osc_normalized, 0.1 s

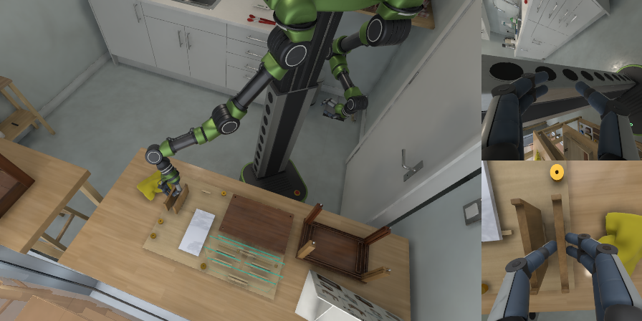R 182 -762 904, 20 -16 -97, -64 -77 0, 11, tips 0 -14 146, 12 14 147, -12 13 147. L -13 187 1022, -84 -21 -50, 42 33 -84, 41, tips 0 30 146, 12 -29 146, -12 -29 147. Base. Camera 787 -696 2038, -50 24 -83, 34 94 6

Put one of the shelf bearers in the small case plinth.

[0.000, 0.000, 0.000, 0.000, 0.000, 0.000, 1.00, 0.000, -0.019, 0.001, 0.000, -0.007, 0.000, 0.000, 0.025, 0.001, 0.000, 0.000, 0.000, 0.000, 0.000, 0.000, 0.35, 0.000, 0.000, 0.000, 0.000, 0.000, 0.000, 0.000, 0.000, 0.000, 0.000, 0.000, 0.000]
